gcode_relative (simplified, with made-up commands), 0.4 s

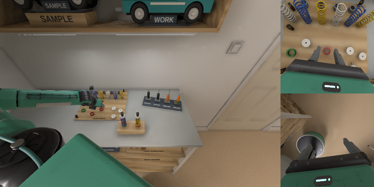R 413 -428 145, 0 0 -100, 0 -100 0, 110. L 432 585 55, 46 19 -87, 39 -92 0, 47. Base. Head 31 41. Camera 125 43 658, 64 38 -66, 51 -86 0

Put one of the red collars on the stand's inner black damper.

T2 G91 G1 X2.7 Y-1.1 Z-12.9
